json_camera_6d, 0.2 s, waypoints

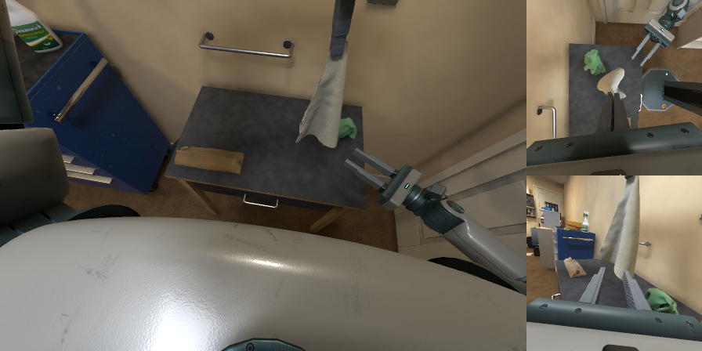R 271 -52 585, -72 -60 36, 70 -66 29, 40. L 154 -268 405, 17 41 90, 2 91 -42, 2. Base. Camera 1471, 0 -41 -91
{"right": {"position": [0.271, -0.052, 0.585], "rotation": [-0.062, -0.454, -0.889, 0.695, -0.659, 0.287], "gripper": 0.040}, "left": {"position": [0.154, -0.268, 0.405], "rotation": [0.986, -0.090, -0.141, 0.022, 0.906, -0.423], "gripper": 0.002}, "base": [0.000, 0.000, 0.000]}

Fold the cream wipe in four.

{"right": {"position": [0.271, -0.052, 0.585], "rotation": [-0.060, -0.453, -0.889, 0.697, -0.657, 0.287], "gripper": 0.040}, "left": {"position": [0.154, -0.268, 0.405], "rotation": [0.986, -0.090, -0.140, 0.023, 0.906, -0.423], "gripper": 0.000}, "base": [0.000, 0.000, 0.000]}
